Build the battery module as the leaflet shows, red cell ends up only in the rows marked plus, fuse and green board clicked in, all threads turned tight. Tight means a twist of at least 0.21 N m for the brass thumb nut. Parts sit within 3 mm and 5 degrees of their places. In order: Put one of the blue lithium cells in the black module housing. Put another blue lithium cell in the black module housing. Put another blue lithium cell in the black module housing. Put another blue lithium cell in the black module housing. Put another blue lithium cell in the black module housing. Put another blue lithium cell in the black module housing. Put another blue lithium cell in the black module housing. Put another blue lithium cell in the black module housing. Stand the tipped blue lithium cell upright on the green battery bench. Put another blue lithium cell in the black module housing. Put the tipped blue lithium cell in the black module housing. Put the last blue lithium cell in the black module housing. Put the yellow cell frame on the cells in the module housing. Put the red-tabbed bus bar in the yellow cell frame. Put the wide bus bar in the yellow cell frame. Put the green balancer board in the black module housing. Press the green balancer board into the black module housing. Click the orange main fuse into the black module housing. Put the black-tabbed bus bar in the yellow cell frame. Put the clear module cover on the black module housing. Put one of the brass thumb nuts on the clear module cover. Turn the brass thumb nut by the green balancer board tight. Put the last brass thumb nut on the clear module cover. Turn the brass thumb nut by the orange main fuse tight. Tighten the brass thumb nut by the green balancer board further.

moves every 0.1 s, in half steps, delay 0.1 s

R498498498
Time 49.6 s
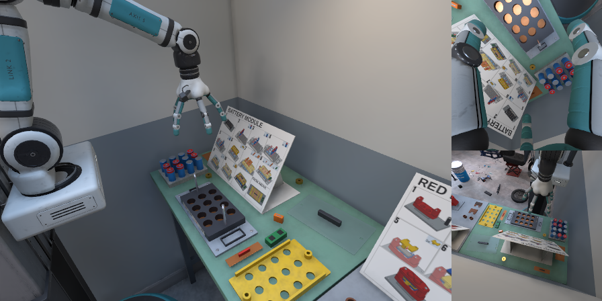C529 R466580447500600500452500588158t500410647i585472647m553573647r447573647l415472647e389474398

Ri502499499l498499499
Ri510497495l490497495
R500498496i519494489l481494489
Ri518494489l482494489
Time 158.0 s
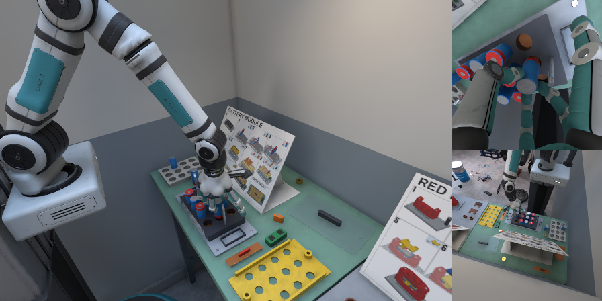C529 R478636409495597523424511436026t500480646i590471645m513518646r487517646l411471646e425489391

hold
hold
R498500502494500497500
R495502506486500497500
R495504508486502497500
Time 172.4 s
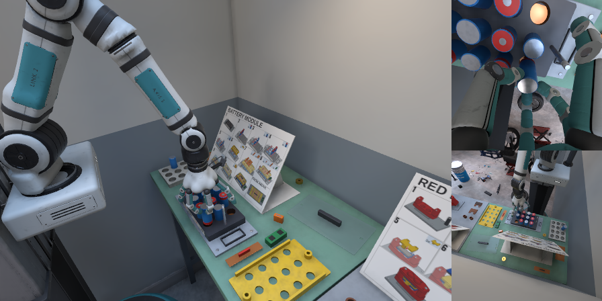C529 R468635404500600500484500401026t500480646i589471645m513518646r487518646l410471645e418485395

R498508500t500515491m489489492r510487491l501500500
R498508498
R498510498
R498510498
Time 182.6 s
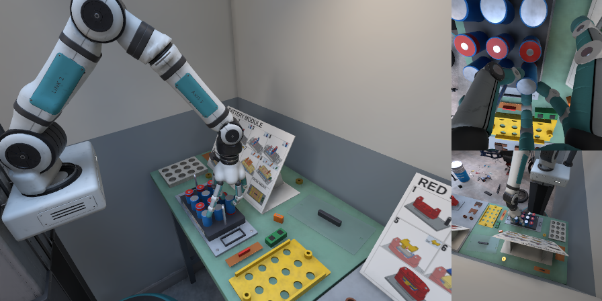C529 R488639416491600500594509467027t500481646i589471645m512518646r487518647l401467640e432496402

R498508498
R498508500
R498508500
R498510498
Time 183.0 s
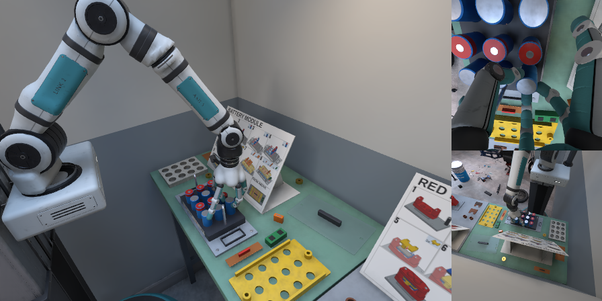C529 R487642416491600500594509467027t500481646i589471645m512518646r487518647l401467640e434498402

R498510498
R498508498
hold
Rt499516491r510484490
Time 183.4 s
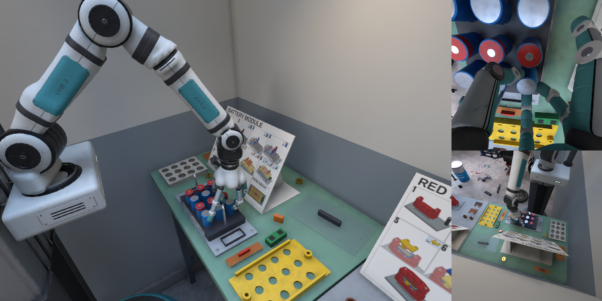C529 R487643416491600500594509467027t500481646i589471645m512518646r487518647l401467640e435499402

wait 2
R498498498t500509495m495493496r506491495
R498496500t500501500m499499500r501499500
R498496500t500499500m500501500r500501500
R498494498m500501500r500501500
R498480498t500500499m500501499r500500499
R500466496t500500499m501501499r499500499
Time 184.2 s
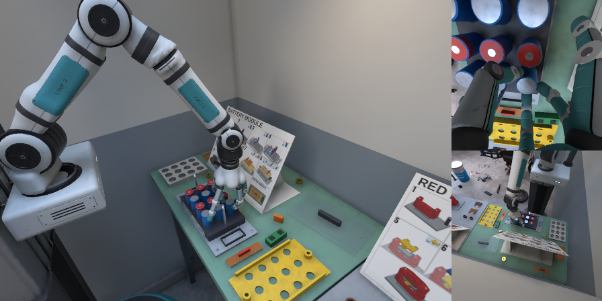C529 R487643416491600500594509467031t500478647i589471645m513520646r486520647l401467640e434498402

R505460488500506498500t500496499m503503499r497503499
R514462477498512498500t500491500i511496494m506507501r495506500l494498495
R524474462498518498500t500488500i513496492m507509501r494508500l495498496
R533488453498522498500t500487501i516495490m508510501r494509501l490497492
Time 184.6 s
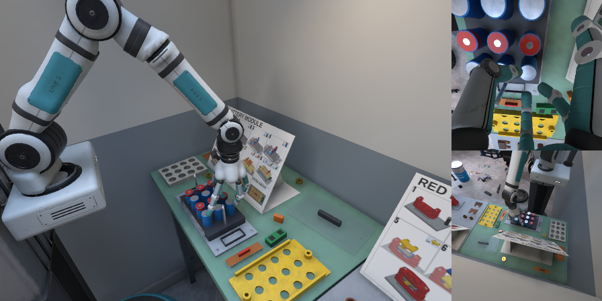C529 R490634413492600500592507461041t500472646i594469642m517524646r483523646l399467639e431494399

R534500445498526498500t500488501i514496490m508510501r493510501l490497492
R536504445498526498500t500488500i510497492m508510500r493510500l493498494
R534508445498524498500t500489500i506498495m507510500r493510500l496499496
R534510445498524498500t500489500m507510500r493510500l496499496
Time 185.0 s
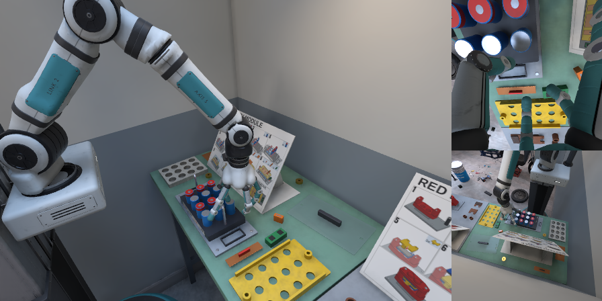C529 R496635403493600500584506446067t500459647i609465632m525534647r476533647l391464633e433496395

R532510445498524496500t500489500i502499498m507510500r493510500
R530512445498522496500t500489500m507510500r493510500
R530512445498518496500t500489500m507509500r493509500
R528514443498516498500t500489500m507509500r493509500
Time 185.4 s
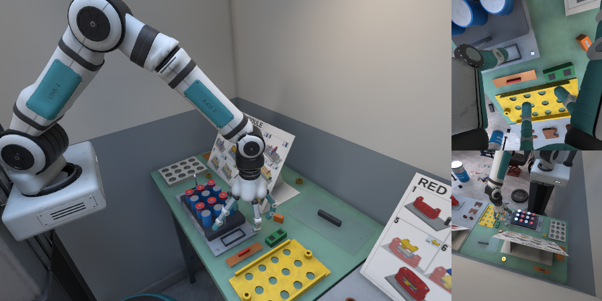C529 R505638390495600500573504431099t500443647i612464629m534548647r466546647l388464629e438501388

R526514442498516498500t500489500m507509500r493509500
R524514442498516496500t500489500m507510500r493510500
R524512442498514496500t500489500m507510500r493510500
R524512442498512498500t500488500m507510500r493510500
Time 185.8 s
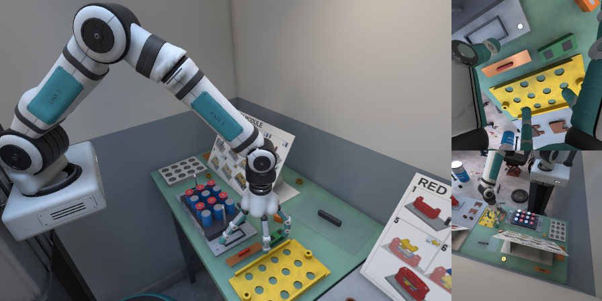C529 R510641379497600500565502424123t500431647i613463629m542557647r459556647l387463629e441504383

R524514444500512498500t500489500m507509500r494509500
R524514444500512496500t500491500m506509499r494509499
R524514442498512496500t500493500r495508499
R522512444498512498500t500494500m502503500
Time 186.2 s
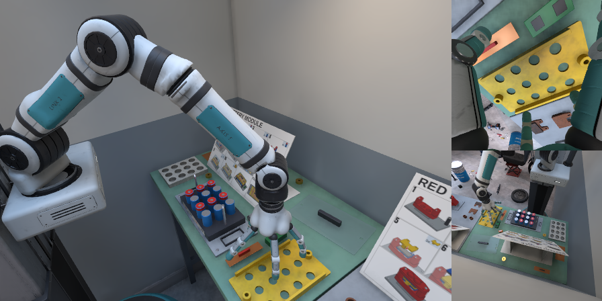C529 R516644365499600500557501418156t500415647i613463629m551571647r450569647l387463629e445511375

R517510453500510498500t500496500
R514506465500508498500
R506504481
hold
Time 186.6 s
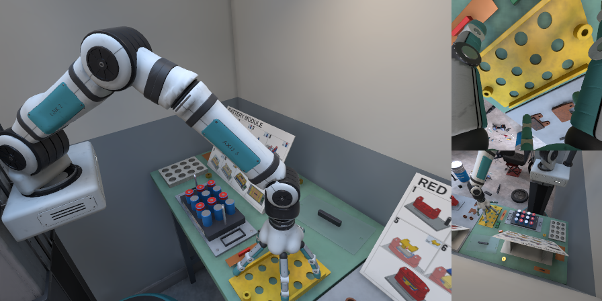C529 R520647356499600500551501414158t500410647i613463629m553573647r447573646l387463629e447514372

R498498500498500498500
hold
hold
hold
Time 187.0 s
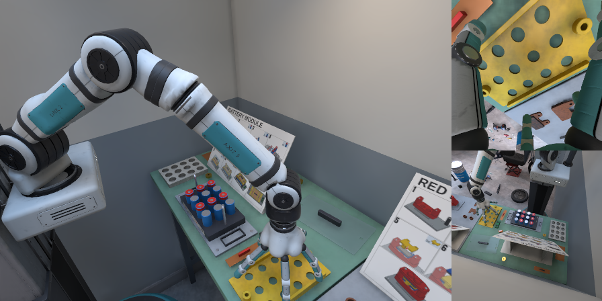C529 R520647355500600500551499414158t500410647i613463629m553573647r447573646l387463629e447515371

hold
R496496502
R496496504
hold
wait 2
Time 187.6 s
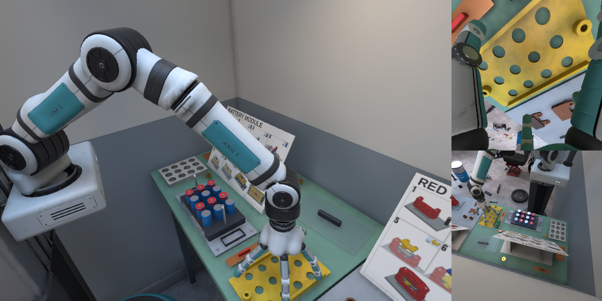C529 R520647356500600499551499414158t500410647i613463629m553573647r447573646l387463629e447514372

R498514500502500500500
R498530500
R498538500
R498536500500498500500
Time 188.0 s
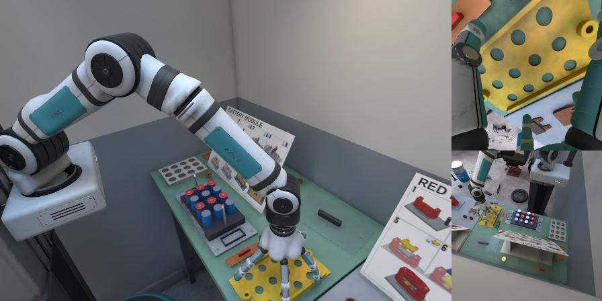C529 R520652356500600500551500414158t500410647i613463629m553573647r447573646l387463629e449518371

R496532502
R496522502
hold
R498500500
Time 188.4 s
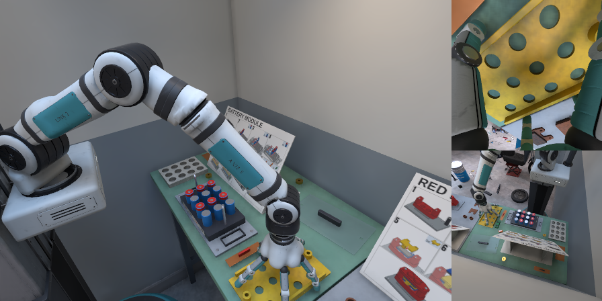C529 R520658356500600500551501414158t500410647i613463629m553573647r447573646l387463629e451521371

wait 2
Rt500504500m498497500r502496500
Rt500505500m497496500r503495500
Rt500505500
Rt500504500m498496500r503496500
Rt500503501i500500501m498497501r503496501
Rt500514504i497501503m492489504r508488504l504501504
Rt500525505i494502505m487481505r513481505l506502505
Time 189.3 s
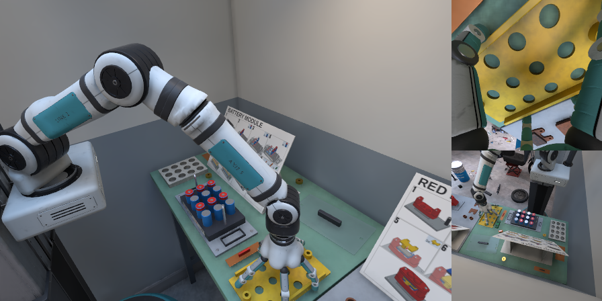C529 R520658356500600500551500414153t500415647i613463629m550569647r451568646l387463629e451522370

Rt500528504i494502505m486479504r515479504l506502505
R498486502t500529502i494502505m486479503r515479503l506502505
R498466504498498498500i494502505l506502505
R490444515498492498500i494502505r513478503l506502505
